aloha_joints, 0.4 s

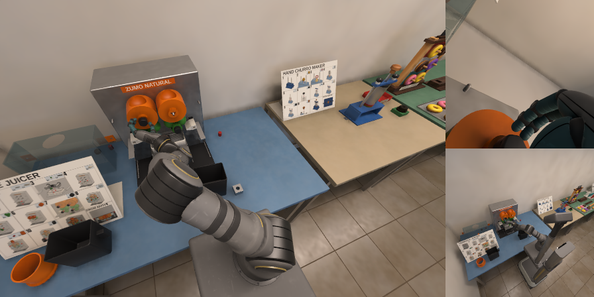R joints -63 44 -46 115 2 -76 -37, 585 239 335, 100 0 0, 0 89 46, 41, tips 13 12 105, 18 66 106, 4 66 105. Torso joints 579. Base. Camera 11 132 786, 60 -23 -77, -36 -93 0
[-1.102, 0.765, -0.807, 2.007, 0.028, -1.330, -0.649, 0.51, 0.013, 0.012, 0.105, 0.018, 0.066, 0.106, 0.004, 0.066, 0.105, 0.579, 0.000, 0.000, 0.000]

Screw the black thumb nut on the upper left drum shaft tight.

[-1.431, 0.658, -1.203, 1.961, -0.712, -0.624, -0.923, 0.51, 0.013, 0.013, 0.105, 0.018, 0.066, 0.106, 0.004, 0.066, 0.105, 0.578, 0.000, 0.000, 0.000]
